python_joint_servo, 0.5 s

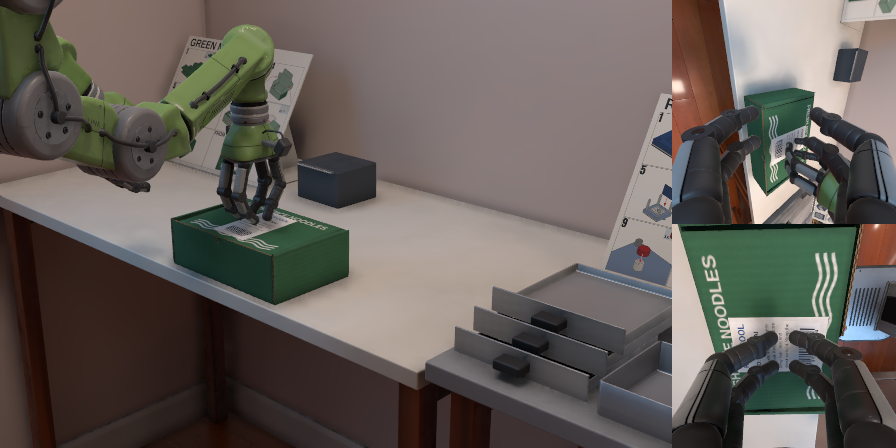R joints -16 1 53 56 126 140 -38, 526 -70 883, 0 0 -100, -100 0 0, 10, tips 18 -13 147, 18 13 146, -18 13 147, -18 -14 147. L joints -38 -43 50 114 123 105 -1, 423 60 957, 66 0 -75, 75 0 66, 52, tips 19 34 147, 18 -34 147, -18 -34 147, -18 34 147. Torso joints 719. Base. Camera -427 -1208 1373, 67 67 -33, 70 -71 -1
right.servo_j([-0.277, 0.019, 0.924, 0.969, 2.198, 2.451, -0.668])
right.gripper.move(0.010)
right.move_thumb(0.018, -0.013, 0.147)
right.move_index(0.018, 0.013, 0.146)
right.move_middle(-0.018, 0.013, 0.147)
right.move_ring(-0.018, -0.014, 0.147)
left.servo_j([-0.662, -0.749, 0.875, 1.987, 2.151, 1.829, -0.023])
left.gripper.move(0.052)
left.move_thumb(0.019, 0.034, 0.147)
left.move_index(0.018, -0.034, 0.147)
left.move_middle(-0.018, -0.034, 0.147)
left.move_ring(-0.018, 0.034, 0.147)
torso.move(0.719)
base.move(0.000, 0.000, 0.000)

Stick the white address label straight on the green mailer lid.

right.servo_j([-0.295, -0.092, 0.938, 1.058, 2.203, 2.445, -0.646])
right.move_thumb(0.018, -0.013, 0.146)
right.move_ring(-0.018, -0.012, 0.147)
left.servo_j([-0.663, -0.747, 0.874, 1.985, 2.150, 1.828, -0.022])
